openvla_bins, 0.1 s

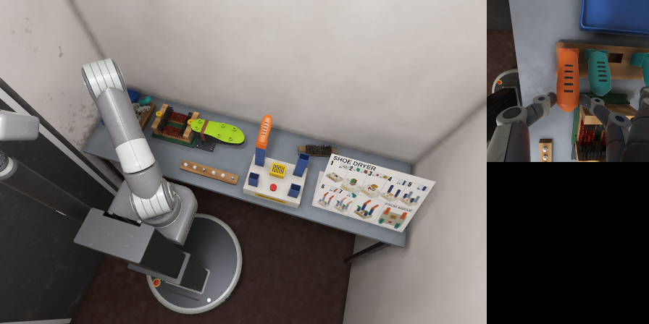R -546 -170 1469, 2 40 92, 29 -88 38, 38, tips 0 -32 176, 30 124 157, 0 29 177, -30 125 157. Base. Camera 1368, -1 -44 -90

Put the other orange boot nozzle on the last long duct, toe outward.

128 128 128 128 128 128 32 128 137 124 128 128 128 128 117 121 128 128 128 128 128 128
